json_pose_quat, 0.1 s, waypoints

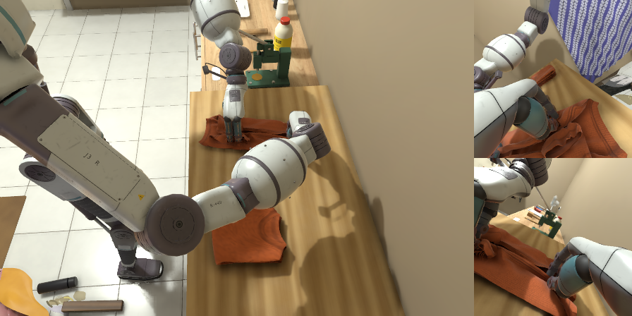R 675 16 28, -1 25 -97, 20 95 25, 0, tips 23 52 151, 32 68 154, 6 66 153. L 475 41 32, 1 -18 -98, 0 98 -18, 0, tips 21 -52 151, 30 -69 155, 6 -66 153. Base. Camera 438 -731 922, 4 60 -80, 100 -7 0
{"right": {"position": [0.675, 0.016, 0.028], "rotation": [0.016, -0.098, -0.987, -0.127], "gripper": 0.000, "thumb": [0.023, 0.052, 0.151], "index": [0.032, 0.068, 0.154], "middle": [0.006, 0.066, 0.153]}, "left": {"position": [0.475, 0.041, 0.032], "rotation": [0.003, 0.002, 0.996, -0.091], "gripper": 0.000, "thumb": [0.021, -0.052, 0.151], "index": [0.030, -0.069, 0.155], "middle": [0.006, -0.066, 0.153]}, "base": [0.000, 0.000, 0.000]}

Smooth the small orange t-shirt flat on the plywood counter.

{"right": {"position": [0.674, 0.013, 0.031], "rotation": [0.016, -0.099, -0.987, -0.125], "thumb": [0.025, 0.075, 0.141], "index": [0.029, 0.052, 0.147], "middle": [0.007, 0.059, 0.149]}, "left": {"position": [0.474, 0.038, 0.036], "rotation": [0.004, 0.004, 0.996, -0.090], "thumb": [0.025, -0.076, 0.141], "index": [0.029, -0.049, 0.146], "middle": [0.006, -0.060, 0.150]}}
